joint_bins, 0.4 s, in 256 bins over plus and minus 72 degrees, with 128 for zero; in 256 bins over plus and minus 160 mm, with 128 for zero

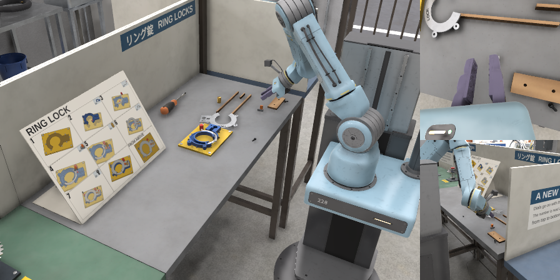R joints 98 38 -49 131 75 83 9, -162 -399 928, 26 -70 -66, -94 -33 -1, 19. Torso joints 497. Camera 1214 113 1679, -73 -40 -55, -48 88 0

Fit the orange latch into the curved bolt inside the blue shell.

133 130 128 129 129 130 125 68 128
